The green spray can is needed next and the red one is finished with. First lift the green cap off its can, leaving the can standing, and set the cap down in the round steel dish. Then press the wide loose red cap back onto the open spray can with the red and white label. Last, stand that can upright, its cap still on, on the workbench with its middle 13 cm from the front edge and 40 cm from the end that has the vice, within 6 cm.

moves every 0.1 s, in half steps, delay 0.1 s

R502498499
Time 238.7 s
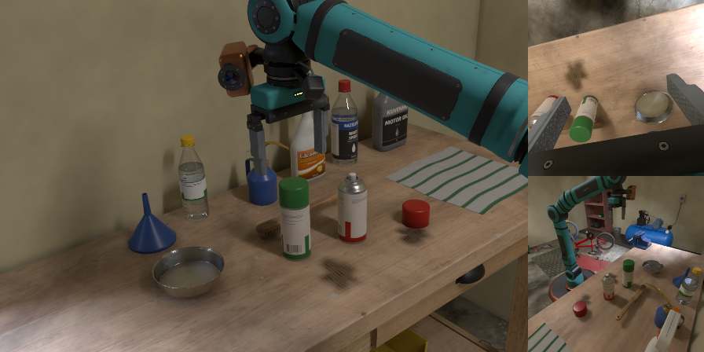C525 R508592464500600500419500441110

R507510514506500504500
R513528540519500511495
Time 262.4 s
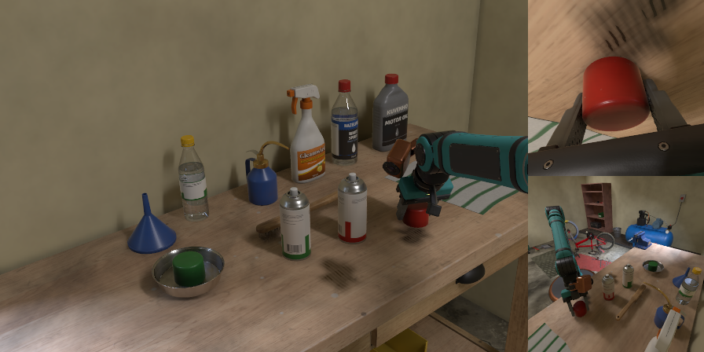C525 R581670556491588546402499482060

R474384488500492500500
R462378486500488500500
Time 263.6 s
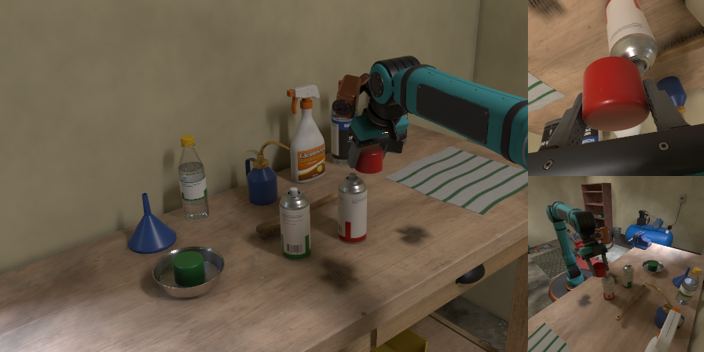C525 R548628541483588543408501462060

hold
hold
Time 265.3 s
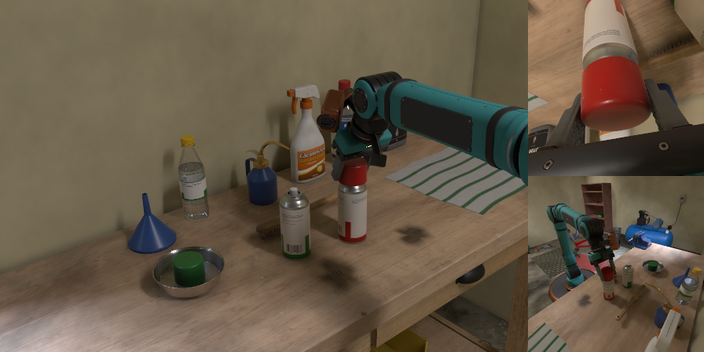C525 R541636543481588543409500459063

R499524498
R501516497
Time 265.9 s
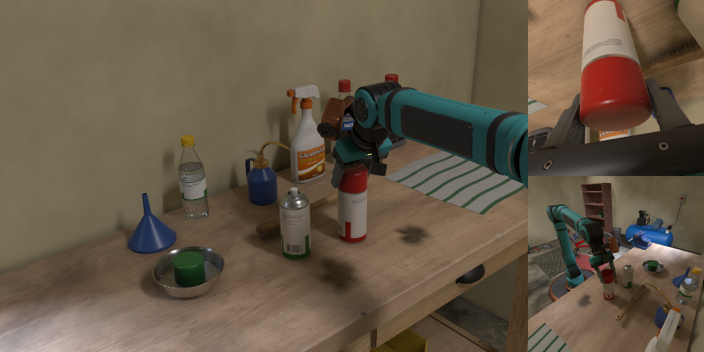C525 R541640542481588544409500460065

R500494500
R500476500
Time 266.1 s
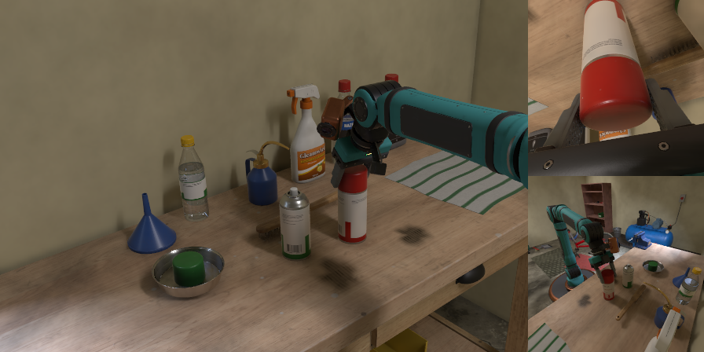C525 R541640543481588543409500460065

R502462499
R503462496
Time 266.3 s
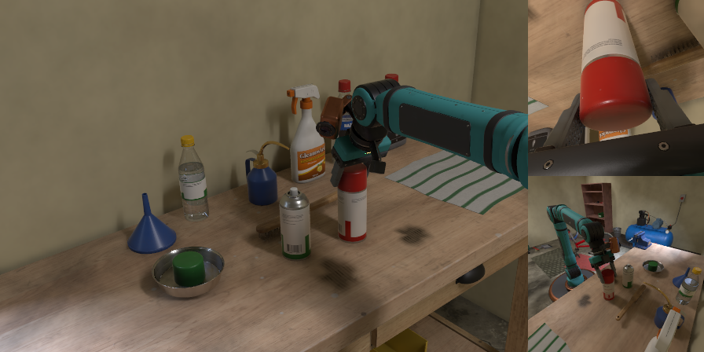C525 R541638543482588543409501459065

hold
R501488497
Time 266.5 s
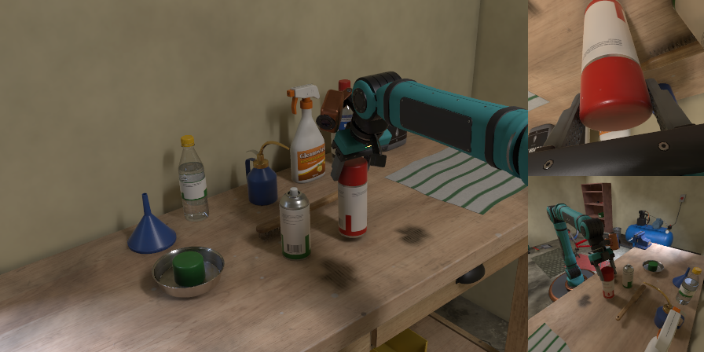C525 R541635543482588543409501459065

hold
hold
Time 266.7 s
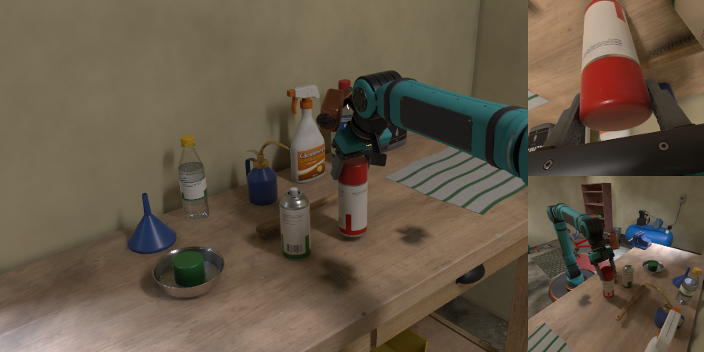C525 R541635543482588543409501459065

hold
hold
R500470496501496502500
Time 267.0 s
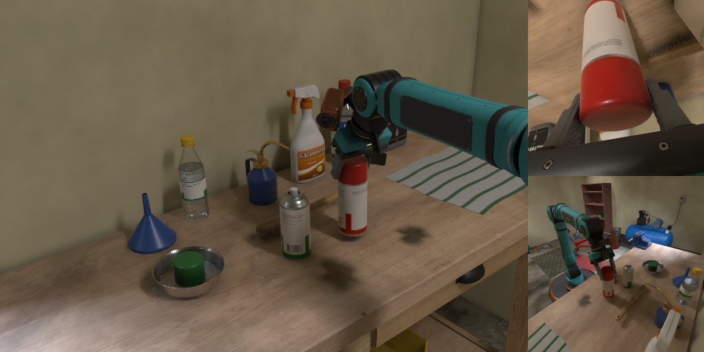C525 R541635543482588543409501459065

R501444488501490502500
R504428462500486500500
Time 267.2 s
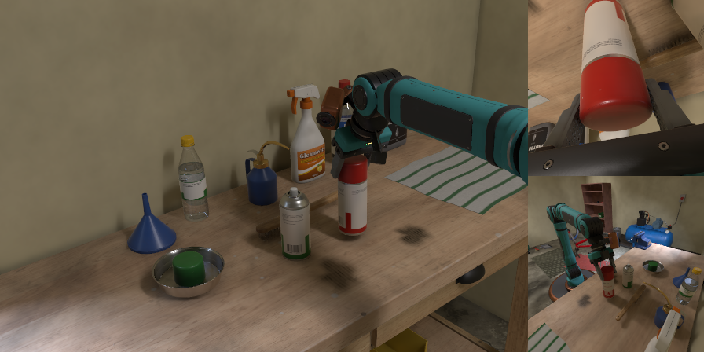C525 R541633543481588543409501458065

R500436433500482500500
R478458406500480500500
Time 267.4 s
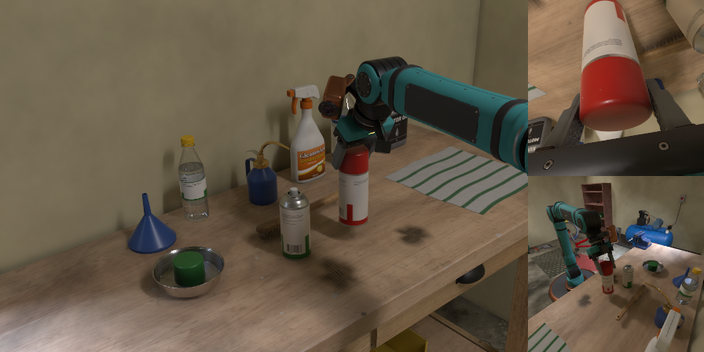C525 R541627540479588542411500454065

R452476394500480500500
R429492392500480500500
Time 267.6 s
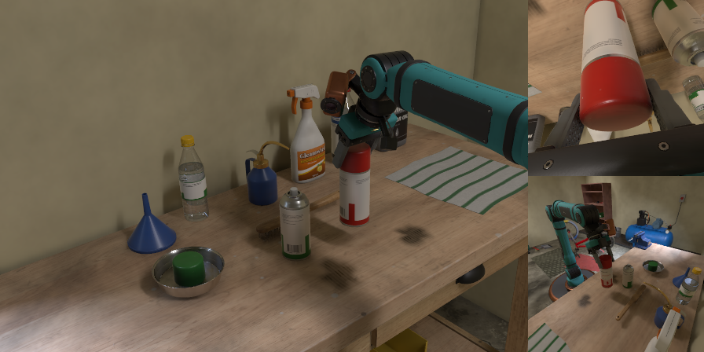C525 R540623531476588541414500449065

R417498396500480500500
R412498399498478501500
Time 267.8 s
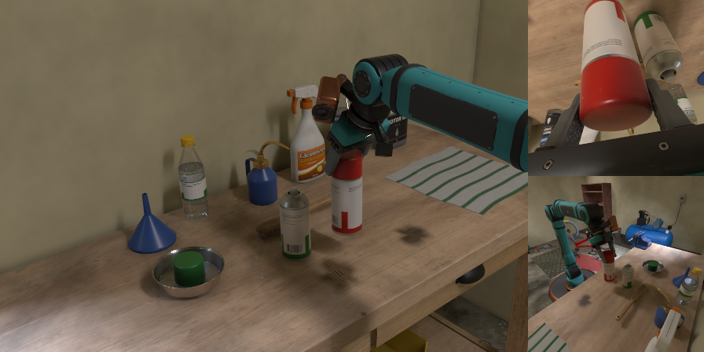C525 R533623522474588540417501444065

R408496400498478501500
R408496400498478501500
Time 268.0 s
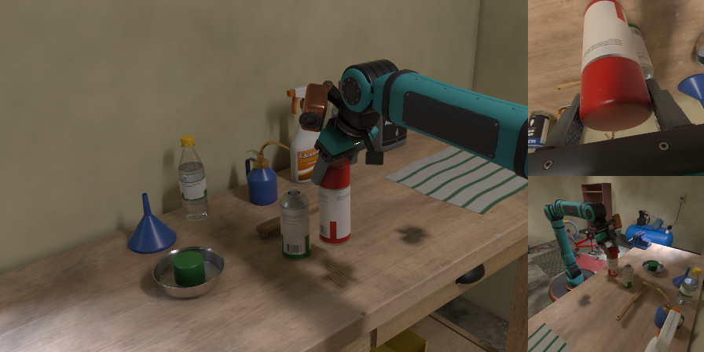C525 R525623513472588538421501439065

R408496400499480503500
R408498400499480503500
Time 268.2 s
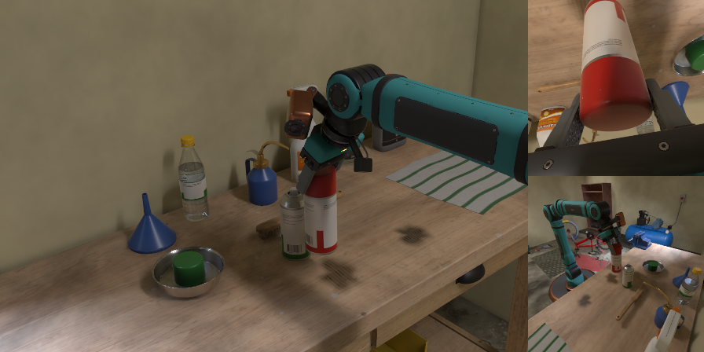C525 R517623505470588536425501434065

R409498402499480503500
R407498403498478501500
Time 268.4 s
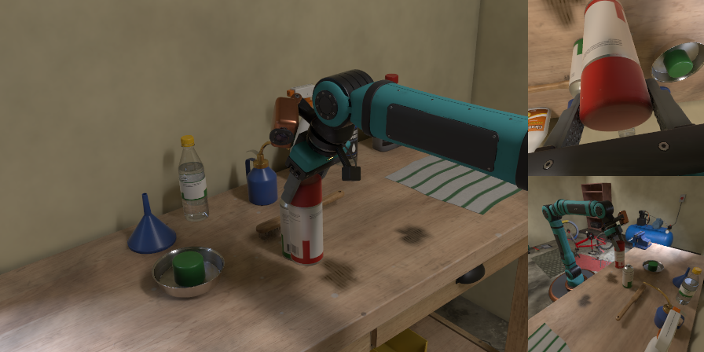C525 R509623496467588534429500430065

R407496403498478501500
R404496405498478501500
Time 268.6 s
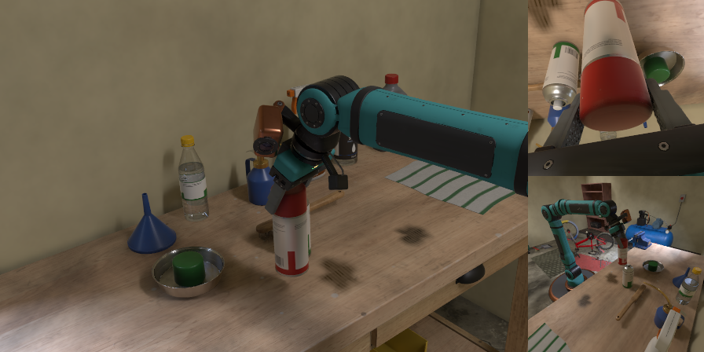C525 R501623488465588531434500425065

R401496408500478500500
R397496415500478500500
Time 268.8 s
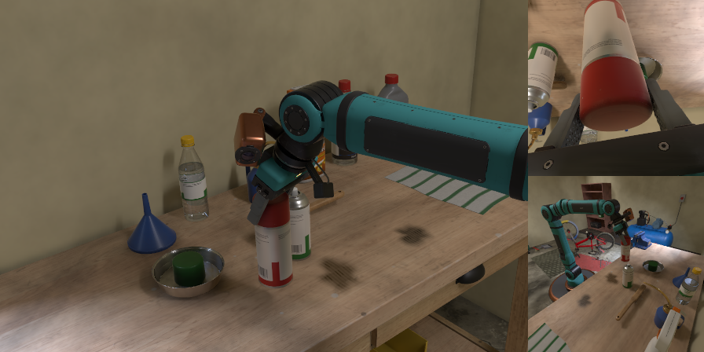C525 R493623479463588529439500421065

R393498419498478501500
R389502425499480503500
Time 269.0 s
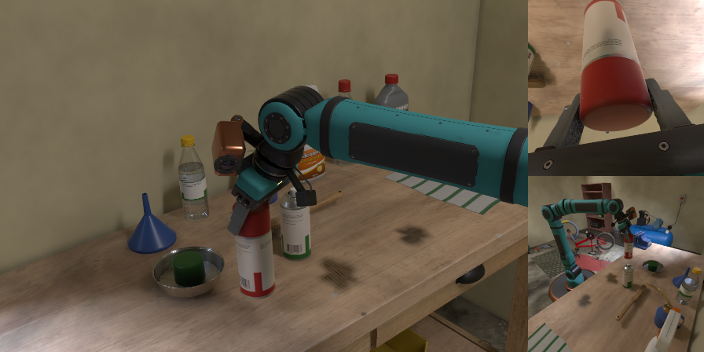C525 R484623472462588527444501417065

R392510431499480503500
R407534443499484503500
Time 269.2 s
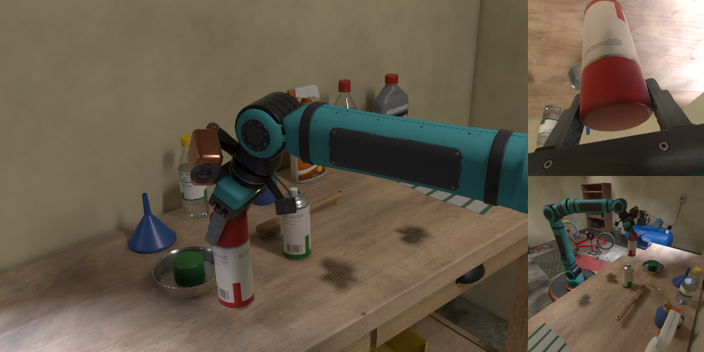C525 R475623465460588524449500414065

R430560459498490501500
R461574475
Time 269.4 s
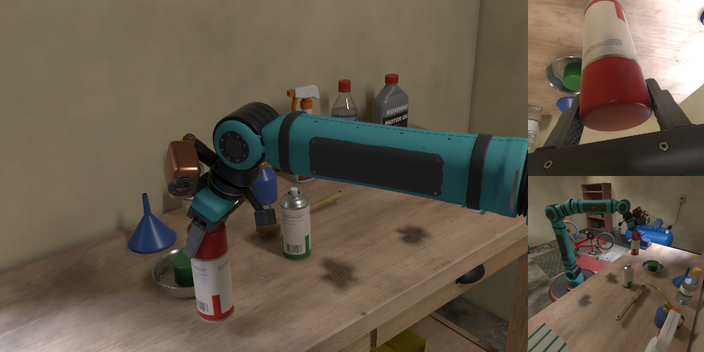C525 R466626460458588522453500412065

R483570488500498500500
R498550496
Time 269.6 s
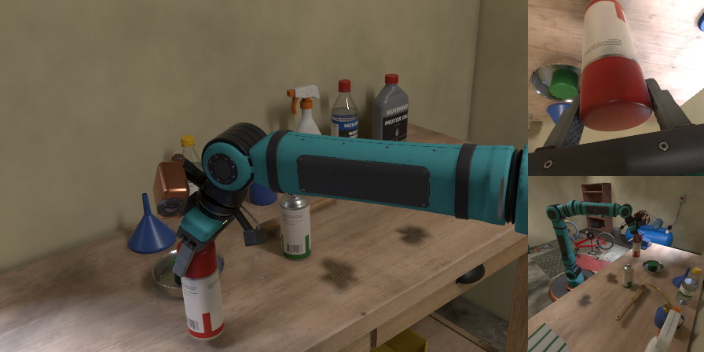C525 R463634459458588521454500411065

R502532499
R504514500
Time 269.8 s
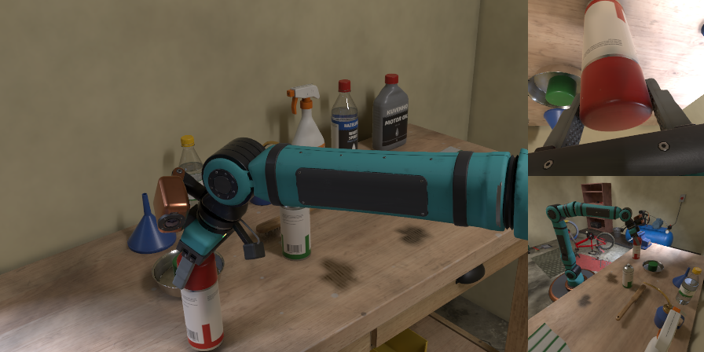C525 R463638458458588521455500411065

hold
hold
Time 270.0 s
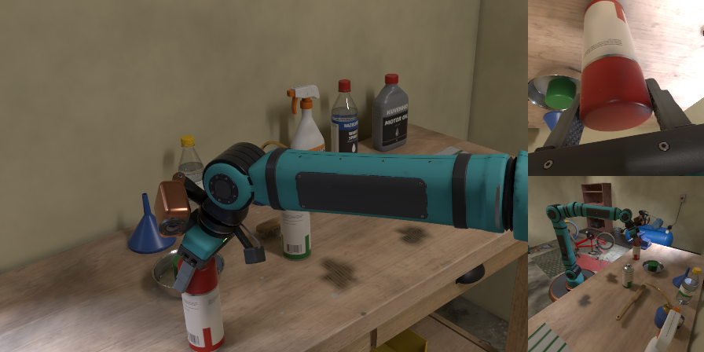C525 R463640458458588521455500411065

R502498499
hold
R502500499500500500527
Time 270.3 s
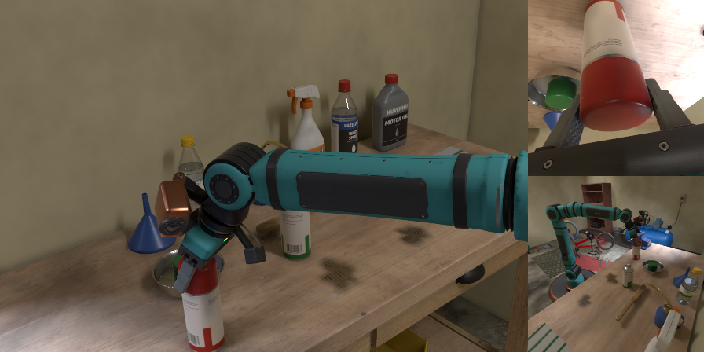C525 R463640458458588521455500411065

hold
hold
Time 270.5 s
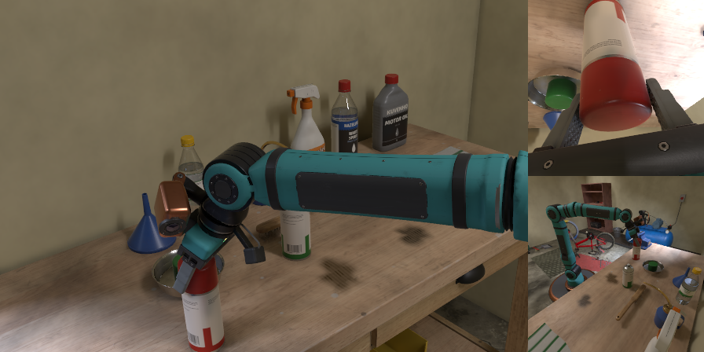C525 R463640458458588521455500411078

hold
R504492498
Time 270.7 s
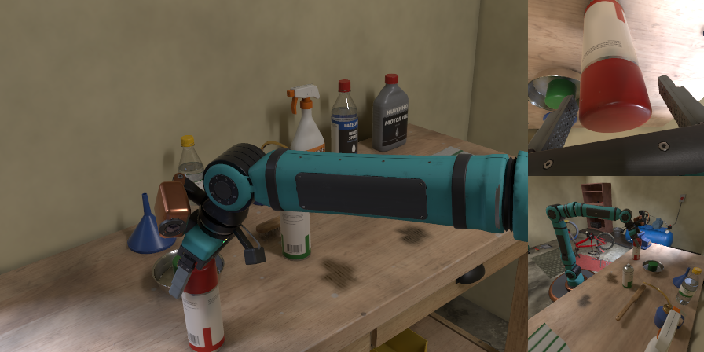C525 R463640458458588521455500411092

R514468493
R527438487500500500506
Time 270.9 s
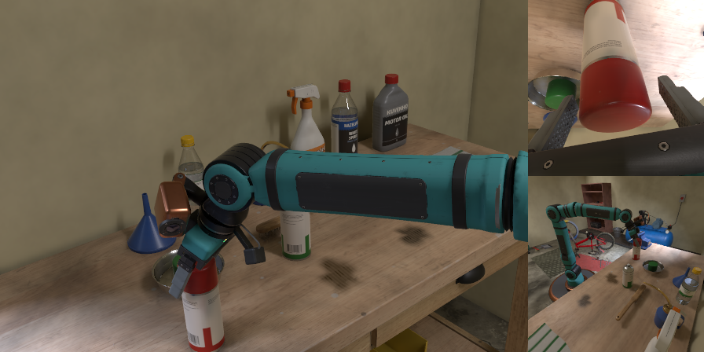C525 R463640458458588521455500411092

R539406480
R547390477500500500507
